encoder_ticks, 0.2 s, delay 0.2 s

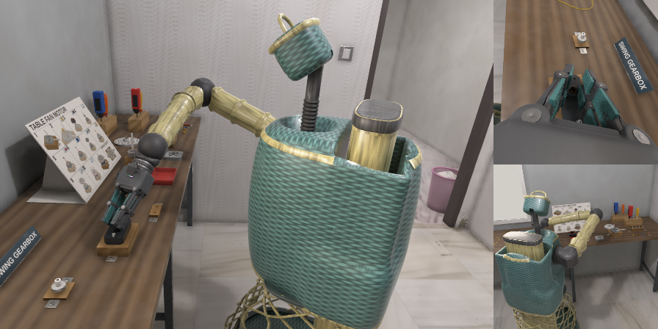R joints 107 11 84 121 81 33 27, 452 352 887, -3 76 -64, 100 5 1, 19. Torso joints 422. Base. Camera -164 948 1397, 36 -85 -38, -91 -41 6
3260,2176,3007,3421,2974,2421,2360,19,422,0,0,2048

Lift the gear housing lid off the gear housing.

3271,2178,3022,3416,3006,2429,2343,0,422,0,0,2048
